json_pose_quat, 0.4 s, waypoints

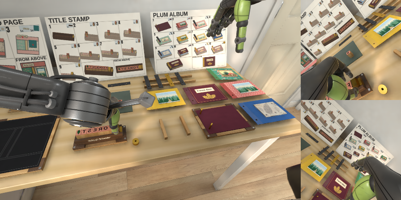R 420 -327 278, 0 0 -100, 100 0 0, 96, tips 15 -12 123, 21 106 124, 4 106 125, -13 107 122, -28 104 102. L 389 3 61, 0 0 -100, -100 8 0, 15, tips 15 -26 124, 15 -68 126, 7 -44 72, -10 -41 62, -22 -40 56. Base. Camera 101 -25 417, 70 -21 -68, -28 -96 0
{"right": {"position": [0.420, -0.327, 0.278], "rotation": [0.001, -0.707, -0.707, 0.000], "gripper": 0.096, "thumb": [0.015, -0.012, 0.123], "index": [0.021, 0.106, 0.124], "middle": [0.004, 0.106, 0.125], "ring": [-0.013, 0.107, 0.122], "little": [-0.028, 0.104, 0.102]}, "left": {"position": [0.389, 0.003, 0.061], "rotation": [0.001, 0.678, -0.735, 0.000], "gripper": 0.015, "thumb": [0.015, -0.026, 0.124], "index": [0.015, -0.068, 0.126], "middle": [0.007, -0.044, 0.072], "ring": [-0.010, -0.041, 0.062], "little": [-0.022, -0.040, 0.056]}, "base": [0.000, 0.000, 0.000]}

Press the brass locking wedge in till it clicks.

{"right": {"position": [0.420, -0.326, 0.278], "rotation": [0.000, -0.707, -0.707, 0.000]}, "left": {"position": [0.399, 0.003, 0.072], "rotation": [-0.005, 0.682, -0.732, 0.002], "index": [0.015, -0.068, 0.125], "middle": [0.007, -0.043, 0.073], "ring": [-0.010, -0.041, 0.065], "little": [-0.021, -0.040, 0.059]}, "base": [0.000, -0.001, 0.000]}
